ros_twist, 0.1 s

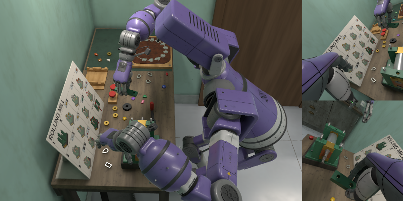R 457 -47 200, 0 -1 -100, 34 94 -1, 18, tips 15 30 124, 23 64 125, 7 64 125, -10 43 55. L 448 310 273, 0 0 -100, -77 64 0, 96, tips 15 12 123, 21 -106 124, 4 -106 125, -13 -107 122. Base. Camera 314 819 1095, 2 -67 -74, -100 -3 -1

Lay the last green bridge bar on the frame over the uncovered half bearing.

right_twist: {linear: {x: -0.124, y: 0.251, z: 0.049}, angular: {x: -0.01, y: -0.09, z: 0.62}}
right_gripper: {position: 0.004}
right_thumb: {thumb_x: 0.000, thumb_y: 0.000, thumb_z: 0.000}
right_index: {index_x: 0.000, index_y: 0.000, index_z: 0.000}
right_middle: {middle_x: 0.000, middle_y: 0.000, middle_z: 0.000}
right_ring: {ring_x: 0.000, ring_y: 0.000, ring_z: 0.000}
left_twist: {linear: {x: 0.000, y: 0.000, z: 0.000}, angular: {x: 0.00, y: 0.00, z: 0.00}}
left_gripper: {position: 0.096}
left_thumb: {thumb_x: 0.000, thumb_y: 0.000, thumb_z: 0.000}
left_index: {index_x: 0.000, index_y: 0.000, index_z: 0.000}
left_middle: {middle_x: 0.000, middle_y: 0.000, middle_z: 0.000}
left_ring: {ring_x: 0.000, ring_y: 0.000, ring_z: 0.000}
cmd_vel: {linear: {x: 0.000, y: 0.000}, angular: {z: 0.00}}
